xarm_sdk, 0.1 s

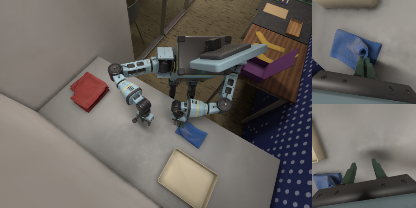R 438 -382 936, 19 4 -98, -54 -83 -14, 46. L 443 -103 844, 41 33 -85, -43 -76 -49, 5. Base. Camera 749 -358 1907, -42 5 -90, 3 100 4
right.set_servo_cartesian([438.2, -382.0, 936.4, -172.1, -7.6, -34.3])
right.set_gripper_position(353)
left.set_servo_cartesian([442.5, -102.9, 843.7, -149.9, -9.9, -35.1])
left.set_gripper_position(37)
base.move(0.0, 0.0, 0.0)

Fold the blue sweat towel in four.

right.set_servo_cartesian([438.3, -382.0, 936.5, -172.0, -7.6, -34.3])
left.set_servo_cartesian([438.7, -108.0, 829.6, -149.6, -8.8, -34.7])
left.set_gripper_position(38)
base.move(-0.2, 0.1, 0.0)
